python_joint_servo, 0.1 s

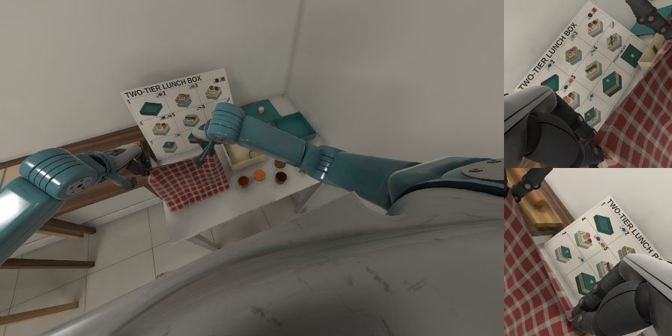R joints 40 15 -51 112 16 -88 37, 462 -24 984, 4 1 -100, 94 35 5, 0, tips 15 41 125, 21 49 125, 5 48 125. L joints 45 48 -55 121 35 -71 42, 463 170 985, 5 -1 -100, -94 34 -5, 0, tips 14 -40 125, 22 -49 125, 2 -48 126. Torso joints 389. Base. Head -23 59. Camera 105 -26 1429, 47 -20 -86, -39 -92 0
right.servo_j([0.696, 0.265, -0.883, 1.951, 0.273, -1.542, 0.654])
right.gripper.move(0.000)
right.move_thumb(0.015, 0.041, 0.125)
right.move_index(0.021, 0.049, 0.125)
right.move_middle(0.005, 0.048, 0.125)
left.servo_j([0.790, 0.837, -0.958, 2.114, 0.611, -1.240, 0.742])
left.gripper.move(0.000)
left.move_thumb(0.014, -0.040, 0.125)
left.move_index(0.022, -0.049, 0.125)
left.move_middle(0.002, -0.048, 0.126)
torso.move(0.389)
base.move(0.000, 0.000, 0.000)
head.move(-0.400, 1.037)

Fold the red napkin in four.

right.servo_j([0.736, 0.241, -0.866, 1.818, 0.305, -1.473, 0.607])
right.move_thumb(0.018, 0.069, 0.112)
right.move_index(0.019, 0.029, 0.116)
right.move_middle(0.005, 0.039, 0.120)
left.servo_j([0.827, 0.780, -0.964, 1.979, 0.638, -1.202, 0.674])
left.move_thumb(0.019, -0.069, 0.112)
left.move_index(0.019, -0.031, 0.117)
left.move_middle(0.005, -0.039, 0.120)
